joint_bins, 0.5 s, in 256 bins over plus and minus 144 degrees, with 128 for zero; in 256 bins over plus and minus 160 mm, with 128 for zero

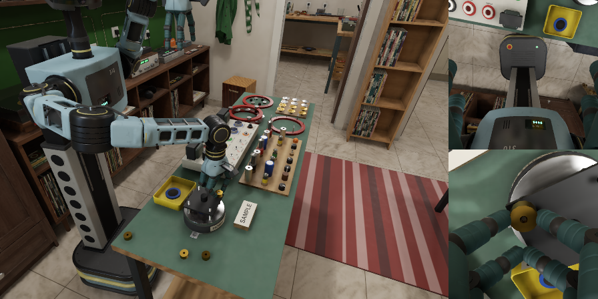R joints 96 33 -107 73 -81 78 -17, 569 -197 103, 0 0 -100, -56 -83 0, 18, tips 18 -16 131, 19 18 130, -19 6 127, -19 -6 127. L joints 154 -6 -128 47 -18 111 -46, 413 0 510, 0 0 -100, 0 -100 0, 112, tips 19 66 131, 19 -66 131, -19 -66 131, -19 66 131. Torso joints 674. Base. Camera 702 -811 680, -14 82 -56, 98 19 3

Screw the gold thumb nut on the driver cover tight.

129 123 125 122 132 127 174 9 128 123 130 128 134 131 128 134 131 128 122 131 128 128 128 128 128 128 128 255 128 128 128 128 128 128 128 128 128 128 128 128 128 128 128 128
